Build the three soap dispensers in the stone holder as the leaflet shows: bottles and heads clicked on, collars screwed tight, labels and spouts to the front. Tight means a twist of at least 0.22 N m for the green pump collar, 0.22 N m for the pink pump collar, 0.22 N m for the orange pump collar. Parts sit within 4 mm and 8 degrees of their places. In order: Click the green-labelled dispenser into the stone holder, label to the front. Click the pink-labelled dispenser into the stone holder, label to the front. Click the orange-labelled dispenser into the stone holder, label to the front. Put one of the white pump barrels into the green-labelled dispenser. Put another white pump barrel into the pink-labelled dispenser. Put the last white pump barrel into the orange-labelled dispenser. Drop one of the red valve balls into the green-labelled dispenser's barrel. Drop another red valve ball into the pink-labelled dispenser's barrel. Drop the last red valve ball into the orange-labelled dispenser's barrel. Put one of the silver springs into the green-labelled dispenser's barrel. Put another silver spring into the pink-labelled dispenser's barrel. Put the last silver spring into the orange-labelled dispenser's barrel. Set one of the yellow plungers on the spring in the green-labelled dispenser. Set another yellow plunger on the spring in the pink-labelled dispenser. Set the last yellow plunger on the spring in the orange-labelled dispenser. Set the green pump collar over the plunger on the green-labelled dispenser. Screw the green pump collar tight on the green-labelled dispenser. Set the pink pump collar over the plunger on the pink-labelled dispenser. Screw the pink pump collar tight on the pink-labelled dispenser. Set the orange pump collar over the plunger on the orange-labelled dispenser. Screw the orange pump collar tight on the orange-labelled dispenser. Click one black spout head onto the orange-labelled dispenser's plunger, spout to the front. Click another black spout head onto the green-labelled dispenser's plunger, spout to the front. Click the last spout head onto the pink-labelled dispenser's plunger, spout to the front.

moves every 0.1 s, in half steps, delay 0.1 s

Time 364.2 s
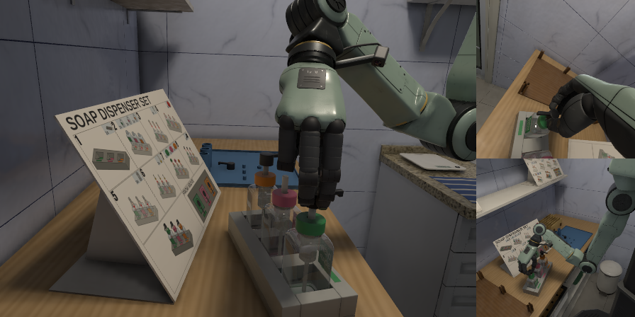C517 R526538358500600500479500402018t519538648i531576649m508575649r487550570e600524404

R500502500t500501500i500499500m500499500r500500501
Rt500499500i500501500m500501500
hold
Rt500499500i500502500m500502500
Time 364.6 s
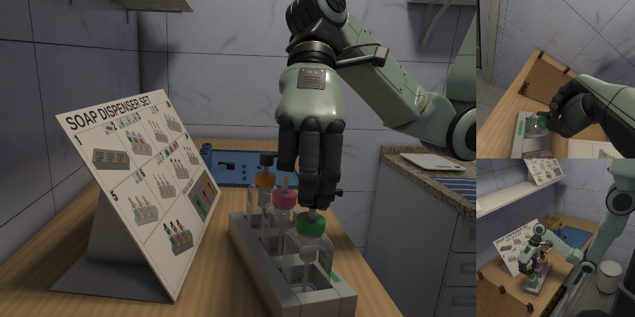C517 R526538358500600500479500402020t519537649i531576650m508575649r487551570e600524404

Rt500499500i500502500m500502500
Rt500496500i500504500m500504500
Rt500493500i500506500m500506500r500499503
Rr500499506
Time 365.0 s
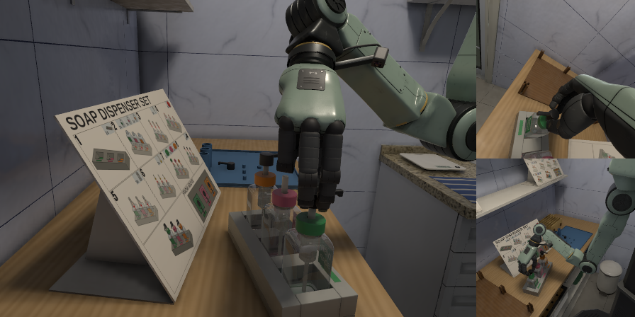C517 R526538358500600500479500402026t519534649i531580650m508579649r487550570e600524404

Rm500503500r500499506
R499498501r500499505
R500482500500504500500m500501500r500499504
R500460500500510500500
